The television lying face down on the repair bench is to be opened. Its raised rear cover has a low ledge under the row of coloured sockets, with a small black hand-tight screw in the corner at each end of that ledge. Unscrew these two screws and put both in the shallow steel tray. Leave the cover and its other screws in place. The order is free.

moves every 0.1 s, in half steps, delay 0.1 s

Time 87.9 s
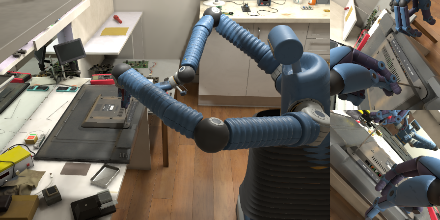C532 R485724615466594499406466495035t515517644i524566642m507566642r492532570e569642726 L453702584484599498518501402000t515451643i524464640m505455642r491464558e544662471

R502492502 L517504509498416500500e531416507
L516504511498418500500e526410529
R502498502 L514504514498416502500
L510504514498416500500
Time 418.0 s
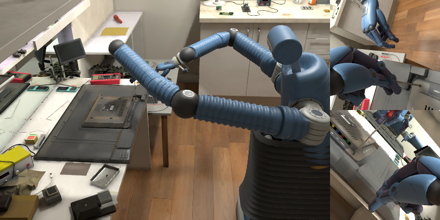C532 R489723678465594498406465495001t516530644i515557642m506535583r491531570e609689775 L454702649483598509442497419000t517448642i524464639m506453643r491464558e524674536

Rt499496500 L520500489500408500500e510460416
R503494496 L522500491502404500500e520438428
L521500497502408500500e525424458
Rt499498500 L520500501500412500500e531414485
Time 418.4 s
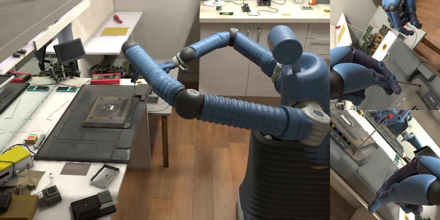C532 R489723678466594498406465495003t516528644i515557642m506535583r491531570e609689776 L458702647481598497503498400000t517448642i524464639m506453643r491464558e528661520

R500496500 L520500503500414500500e535406512
L517500505502414500500e539402535
L517500507502414500500e541406556
L517500509500410500500e541414580
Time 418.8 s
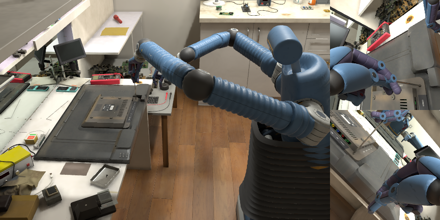C532 R489723679465594498406465495004t516528644i515557642m506535583r491531570e609689776 L461702648486598488559499420000t517448642i524464639m506453643r491464558e536640524

L514500512500404498500e541426604
L512500516500396498500t504476492e527460616
L507500519498392500500e514494624
R501496496 L503500521498392500500e505518629
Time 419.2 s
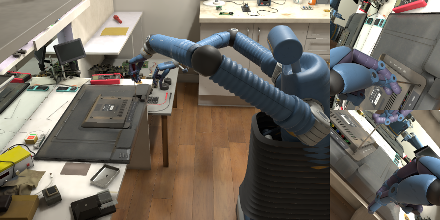C532 R489723679465594498406465495004t516528644i515557642m506535583r491531570e609689775 L463702651498598482598498478000t518446642i524463640m507453643r491464558e543629544

L501500520500392500500e482560619
L499500518500392500500e460606609
L491498517500392498500e454640608
L489498514500394498500e467644614
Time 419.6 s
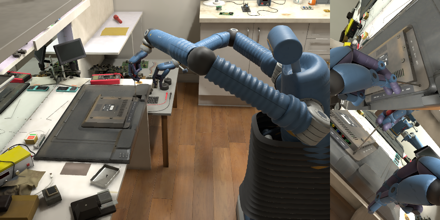C532 R489723678465594498406465495004t516528644i515557642m506535583r491531570e609689775 L463702656511598486585498552000t518446642i524463640m507453643r491464558e538645565

L490502509500406498500e495602617
Rt499498499 L495502505500426500500e522544611
L500500502500458500500
Le513510541
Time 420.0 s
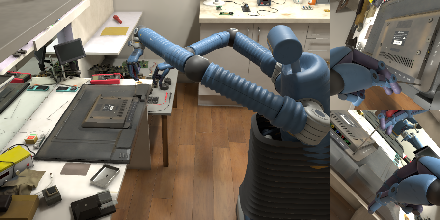C532 R489723679465594498406465495002t516529644i515557642m506535583r491531570e609689775 L461702658516598493548498588000t518446642i524463640m507452643r491464558e539655582

L501500496
hold
Lt503478492m498522488
L502498498
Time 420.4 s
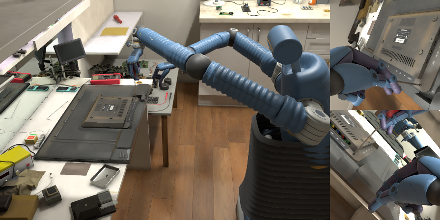C532 R489723678465594498406465495002t516529644i515557642m506535583r491531570e609689775 L461702658517598493547498588000t518446642i524463640m506453643r491464558e540654583

L502496498
L505494497
L505492497
hold
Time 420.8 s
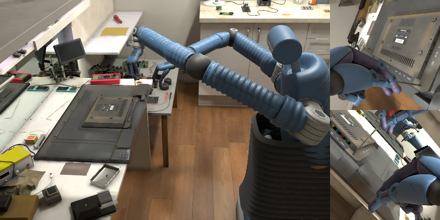C532 R489723678465594498406465495002t516529644i515557642m506535583r491531570e609689775 L461701658516598494548498588000t517445642i524463640m505453643r491464558e540654583

L503492496
L503494496
hold
L503496496
hold
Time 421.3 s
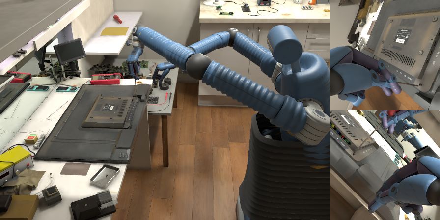C532 R489723678465594498406465495002t516529644i515557642m506535583r491531570e609689775 L461701658517598494547497588000t517445642i524463640m505453643r491464558e540654583

Rt499497500 L503494496
hold
L503492496
L503492496
L503490496
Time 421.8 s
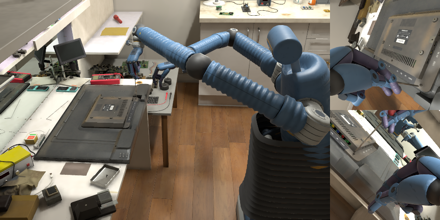C532 R489723678465594498406465495003t516528644i515557642m506535583r491531570e609689775 L461700658517598494547497588000t517445642i524463640m505453643r491464558e540654583

L505490497
L507492495500524500500
L512496490500564500500e471500430
L515496482500592502500e454512387
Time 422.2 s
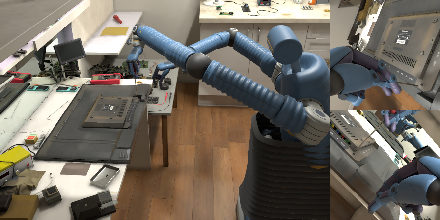C532 R489723679465594498406465495003t516528644i515557642m506535583r491531570e608689775 L462699658516598491558498582000t517445642i524463640m505453643r491464558e538652575

L515496480500602502500e458516375
L513494480500606500500e468506385
L512494480500606500500e475510384
L508496479502606500500e476520387
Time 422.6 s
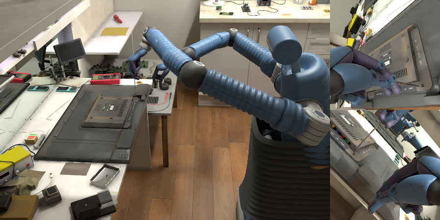C532 R489723678465594498406465495003t516528644i515557642m506535583r491531570e609689775 L464699653506598482598498522000t517445642i524463640m505454643r491464558e531652549

L502498478502606498500e477536393
L496498477500606498500e480548401
L493500479500606498500e480562416
L489498480502602498500e479574434
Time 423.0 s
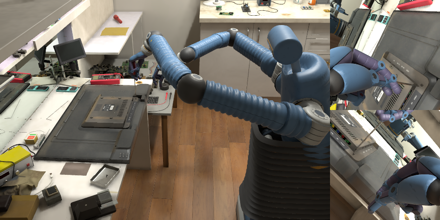C532 R489723678465594498406465495003t516528644i515557642m506535583r491531570e609689775 L463699649492598482586498448000t517445642i524463640m505454643r491464558e528659527

L488496484502596498500e479580458
L486498488502594498500e481578479
L483500491500592498500
L481496493500592498500e483570528
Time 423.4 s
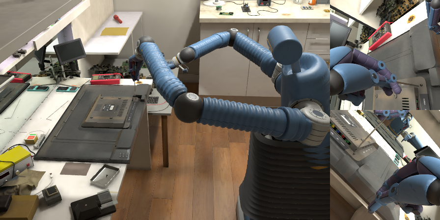C532 R489724678466594498406466495003t516528644i515557642m506535583r491531570e609689775 L460699647482598491533497406000t517445642i524463640m505454643r491464558e524673520

L484496497500592498500e489554545
L484498499502592498500e489542567
L483496503500596500500e495532592
Rt499498499 L483500505500602500500t503480492e497520627
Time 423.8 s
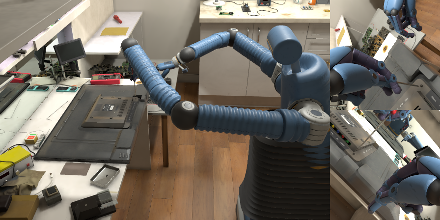C532 R489723678465594498406465495003t516528644i515557642m506535583r491531570e609689775 L456699647481598504468498405000t517445642i524463640m505454643r491464558e522682531

L486496510500598500500e506500647
L490498511498590500500e521478654
L492498511498578502500e533454654
L497494506498550502500e532460615
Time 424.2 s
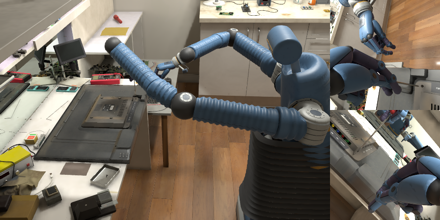C532 R489723678466594498406466495002t516530644i515557642m506535583r491531570e609689775 L453700650488598515416498446000t517447642i524463640m505454643r491464558e525678557

hold
hold
R501496496 L503496494
hold
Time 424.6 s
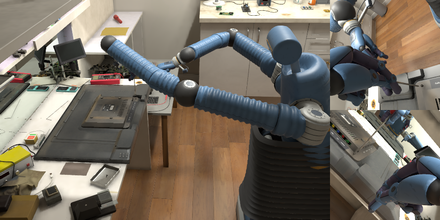C532 R489723678466594498406465495002t516530644i515557642m506535583r491531570e609689775 L452699651490598517409498460000t517447642i524463640m505454643r491464558e526675562

hold
L504498499
hold
R500496498
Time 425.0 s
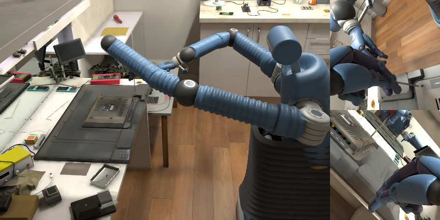C532 R489723678465594498406465495002t516530644i515557642m506535583r491531570e609689775 L452699651490598516409497459000t517447642i524463640m505454643r491464558e527675563

hold
hold
Rt499496500 L505496497
hold
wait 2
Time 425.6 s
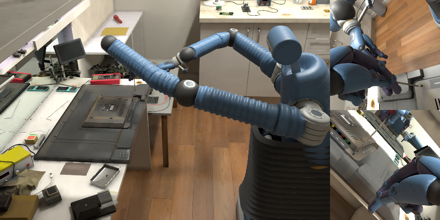C532 R489723678465594498406465495004t516527644i515557642m506535583r491531570e609689775 L452699651490598516409497459000t517447642i524463640m505454643r491464558e526675562

L505496497498500500500
L505498497
L505498497498500500500e508496526
hold
hold
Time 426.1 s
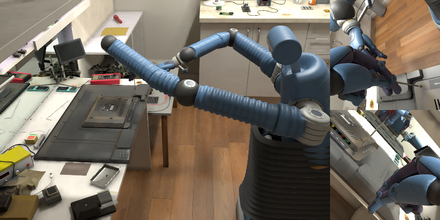C532 R489723679465594498406465495004t516527644i515557642m506535583r491531570e609689775 L452700651490598514409497459000t517447642i524463640m505454643r491464558e527674563

hold
hold
hold
hold
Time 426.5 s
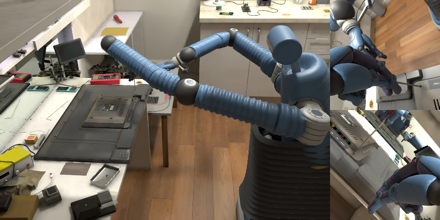C532 R489723679465594498406465495004t516527644i515557642m506535583r491531570e609689775 L452700651490598514409497459000t517447642i524463640m505454643r491464558e527674563

hold
L505498497
L505502497
L505502497e503498521
L505502497e503496521
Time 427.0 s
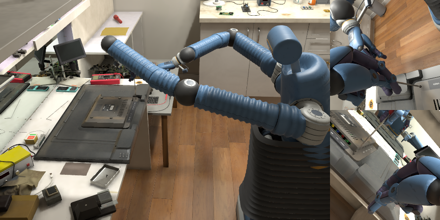C532 R489723678465594498406465495004t516527644i515557642m506535583r491531570e609689775 L453701651490598514409497459000t517447642i524463640m505454643r491464558e527674562

L503500496e505498519
L503502496500498500500
L505500495500488500500
L507498493500476500500t502478492
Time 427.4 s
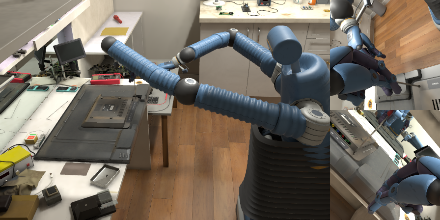C532 R489723679465594498406465495004t516527644i515557642m506535583r491531570e609689775 L453701651490599514410497457000t517447642i524463640m505454643r491464558e526673560

R503494496 L508498489502464500500
L510498489502456500500
L510498489502448500500
L512498492502448498500
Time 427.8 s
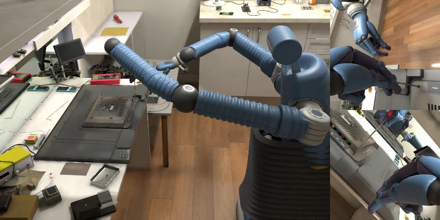C532 R489723678465594498406465495004t516527644i515557642m506535583r491531570e609689775 L454702649486598510427497432000t516447642i524463640m505454643r491464558e524674544

L509498493502466498500
Rt499498499
hold
R502496500t499498499 L502498498
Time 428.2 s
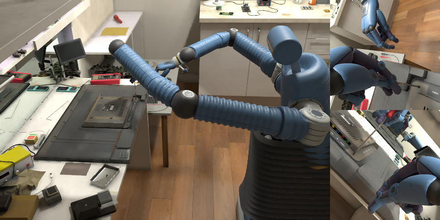C532 R489723678465594498406465495002t516529644i515557642m506535583r491531570e609689775 L455702648485598509438498422000t516447642i524464640m505454643r491464558e523674537

R502496498
L507498495500476500500
L513500492498434500500e505484436
L518500491500408500500e509462420
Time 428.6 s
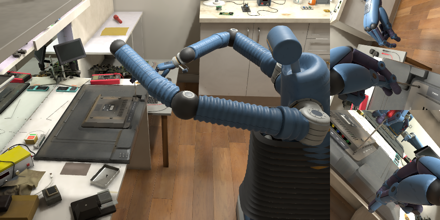C532 R489723678466594498406465495002t516529644i515557642m506535583r491531570e609689775 L455702648483598505455497411000t516447642i524464640m505454643r491464558e524672531

L521500493502402500500e517442432
R500496498 L521500497502406500500e526424456
L520500501502410500500e529414485
R500498498 L520500503500412500500e535406510
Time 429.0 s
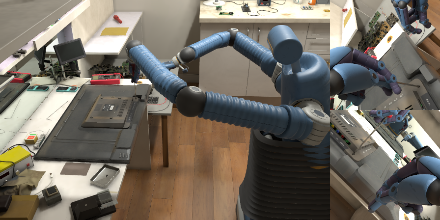C532 R489723678465594498406465495002t516529644i515557642m506535583r491531570e609689775 L459702647484598495520498402000t516447642i524464640m505454643r491464558e529656519

L517500505500412500500e539402535
L515500509500412500500e540410553
L514500511500410498500e540418578
L512500512500404498500e542424602
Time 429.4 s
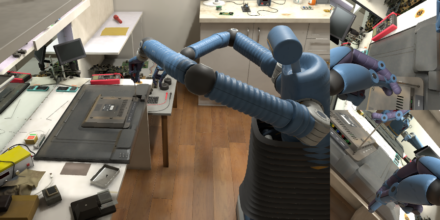C532 R489723678465594498406465495002t516529644i515557642m506535583r491531570e609689775 L462702649490599487573498432000t516447642i524464640m505453643r491464558e538636528

L510500516498396500500e531454617
L507500519498392500500e514492624
L501500518498390500500e499524626
R501496496 L497500518498390500500e478568618
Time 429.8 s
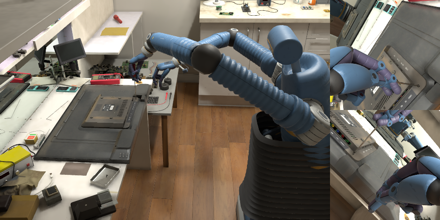C532 R489723679466594498406465495002t516529644i515557642m506535583r491531570e609689775 L464702653502599485600498500000t516447642i524464640m505454643r491464558e543630549

L495498519498392500500e462610609
Rt499496500 L491500517500392500500e455640610
L490500512500396498500e470636617
L489500506498408498500e500596620
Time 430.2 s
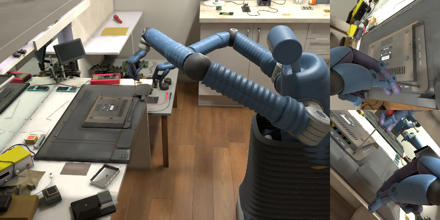C532 R489723678466594498406466495003t516528644i515557642m506535583r491531570e609689775 L462702657512599491573497569000t516447642i524464640m505454643r491464558e535652569

L491502503498422498500e535532621
L498500502498452500500e538504591
L502500498500480500500
L501500494
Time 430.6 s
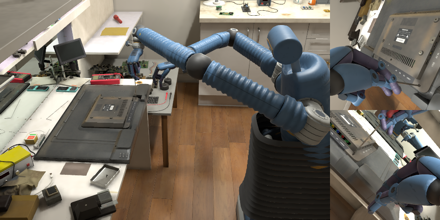C532 R489723679465594498406465495004t516527644i515557642m506535583r491531570e609689775 L461702658515599495543498590000t517447642i524464640m505454643r491464558e540654583

hold
hold
L502498500
L502498500
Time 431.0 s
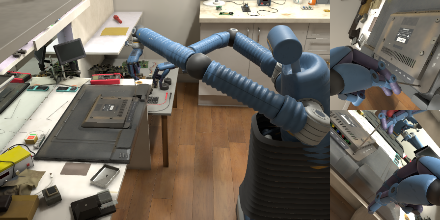C532 R489723678465594498406465495004t516527644i515557642m506535583r491531570e609689775 L460702658515599496543497590000t516447642i524464640m505454643r491464558e540654584

L502498500
L502496502500500500500
hold
L502494498
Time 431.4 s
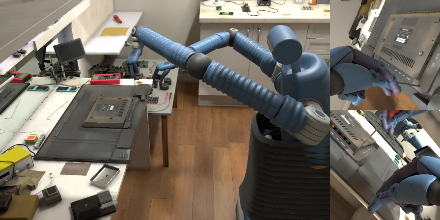C532 R489723678465594498406465495004t516527644i515557642m506535583r491531570e608689775 L460702659516599495543498590000t516447642i524464640m505454643r491464558e541655586

L503492496
hold
hold
L503494496
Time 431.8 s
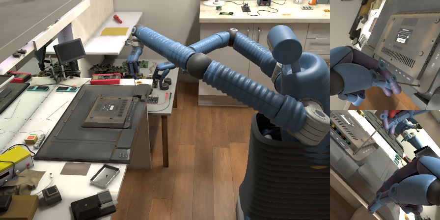C532 R489723678465594498406465495004t516527644i515557642m506535583r491531570e609689775 L460701659516599495543498590000t516447642i524464640m505454643r491464558e541655586

hold
hold
hold
L503492494
L505488493500506500500
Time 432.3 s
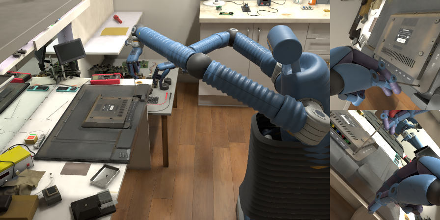C532 R489723678465594498406465495004t516527644i515557642m506535583r491531570e609689775 L460701659516599495543497590000t516447642i524464640m505454643r491464558e541655585

L510492489500538500500e482498461
L516496488500574500500e460506412
Rt499499499 L517494483500596500500e455510383
L517492483502604500500e465498383
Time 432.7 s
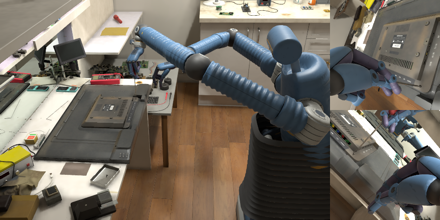C532 R489723678465594498406465495004t516527644i515557642m506535583r491531570e608689775 L462700657513599490571498570000t516447642i524464640m505454643r491464558e535653567

Rt499498499 L515494480502606500500e473496384
L513494480500606500500e479504383
L508498477500606500500e478520389
L502498476502608500500e478536389
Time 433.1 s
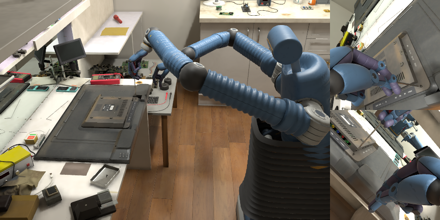C532 R489723678465594498406465495002t516530644i515557642m506535583r491531570e609689775 L464699653502598483600498502000t516447642i524464640m505454643r491464558e531652542

L496496475502608498500e478550399
L494496477502606498500e477566417
L491498480500602498500e477576441
R502496500 L487498484500596498500e480580460
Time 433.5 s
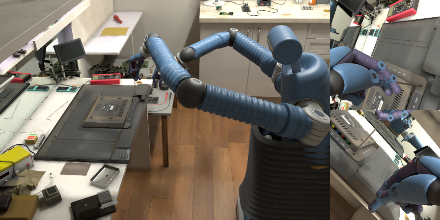C532 R489723678465594498406465495002t516530644i515557642m506535583r491531570e609689775 L463699649490598485573498432000t516447642i524464640m505454643r491464558e527662523

L484498485502592498500e478580486
L486498489502590498500e481578503
L483500491500590498500e483564530
L483494495500594498500e487550553
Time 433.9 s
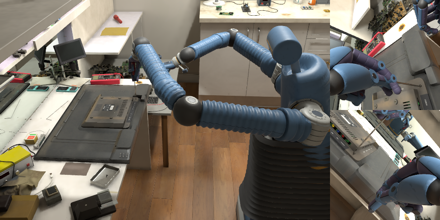C532 R489724678466594498406466495002t516530644i515557642m506535583r491531570e609689775 L459700647483598495516497401000t516447642i524464640m505454643r491464558e524676521

L484496499500596500500e487546579
L481500503500600500500e493538604
L481498505500604500500e500516632
Rt499496500 L487494508498600500500e514496650
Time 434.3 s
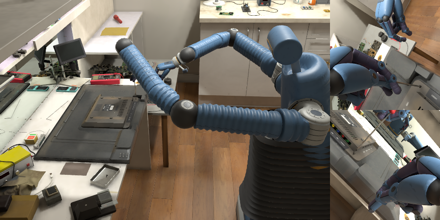C532 R489723679466594498406465495002t516530644i515557642m506535583r491531570e609689776 L455699648484598507449498414000t516447642i524464640m505454643r491464558e522682539

L490498511498592500500e525474666
L494498509498570500500e533460645
L500494502498538502500
hold
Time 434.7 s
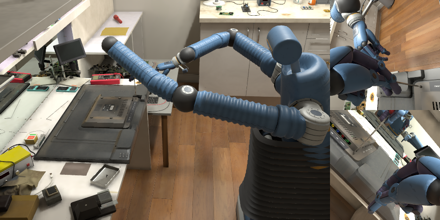C532 R489723679465594498406465495004t516527644i515557642m506535583r491531570e609689775 L453700650491598515410498456000t516447642i524464640m505454643r491464558e526676561

R501496494
hold
hold
R502496500
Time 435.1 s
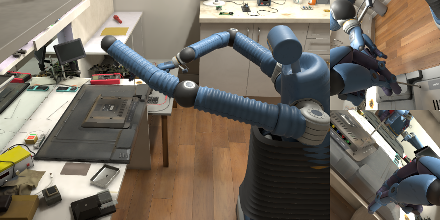C532 R489723678466594498406465495004t516527644i515557642m506535583r491531570e609689775 L453699650490598514409497458000t516447642i524464640m505454643r491464558e526676562

hold
hold
L503500496
L502502498
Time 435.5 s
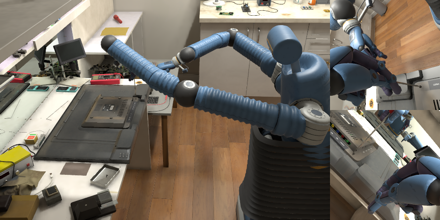C532 R489723678465594498406465495004t516527644i515557642m506535583r491531570e609689775 L453699650490598514409497458000t516447642i524464640m505454643r491464558e526676562

R502496498 L502504498e507498517
L504502499e505496519
L505500495e504494515
L505502497500498500500e504500515
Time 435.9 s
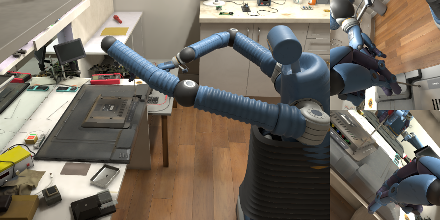C532 R489723678465594498406465495004t516527644i515557642m506535583r491531570e609689775 L452700650490598514409497458000t516447642i524464640m505454643r491464558e526674561

L503500494500488500500e499504496
L505500493500476500500
L508500489502464500500
Rt499498499 L510496489502456500500
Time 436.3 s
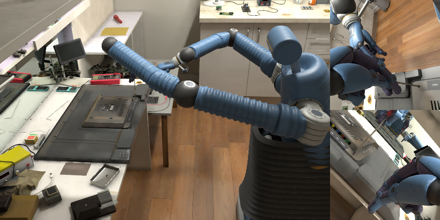C532 R489724678466594498406466495004t516527644i515557642m506535583r491531570e609690775 L453702650489599513415497448000t516447642i524464640m505454643r491464558e525675552

L512498488502448500500e490504425
Rt499498499 L512498492502448500500e495496432
L509498493500466500500e498498465
L505504497500486498500
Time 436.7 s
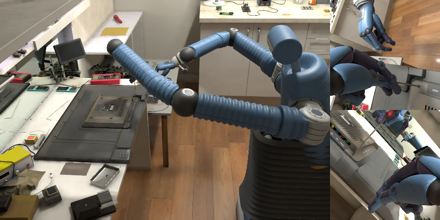C532 R489723678465594498406465495002t516529644i515557642m506535583r491531570e609689775 L455701648484598509437497422000t516447642i524464640m505454643r491464558e524673537

hold
hold
hold
L500498498
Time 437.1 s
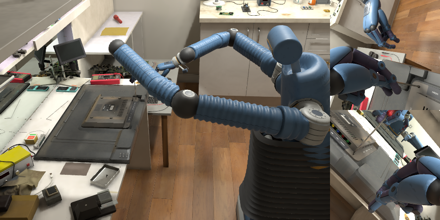C532 R489723678465594498406465495002t516529644i515557642m506535583r491531570e609689775 L454701648485599509440498420000t516447642i524464640m505454643r491464558e524674537

L500496498500500502500
L503496496500496502500
L505496495500492502500
L507496495500492500500
